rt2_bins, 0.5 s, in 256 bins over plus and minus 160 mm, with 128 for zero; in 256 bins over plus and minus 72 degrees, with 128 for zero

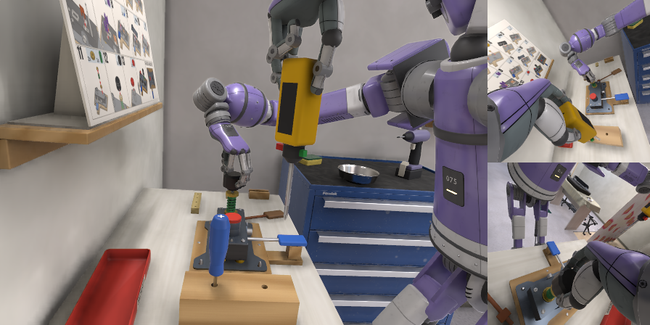R 457 -212 164, 0 0 -100, -53 85 0, 44, tips 15 16 124, 24 75 125, 7 75 125, -11 43 56. L 425 115 408, -1 2 -100, -44 90 2, 35, tips 17 -19 124, 25 -70 126, 7 -69 125, -10 -43 56. Base. Camera 552 501 403, -16 -95 -26, -99 14 9

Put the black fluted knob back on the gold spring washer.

0 128 128 125 128 128 118 176 128 128 128 128 128 128 128 128 128 128 128 128 128 128 128 128 128 128 201 128 128 128 128 128 128 128 128 128 128 128 128 128 128 128
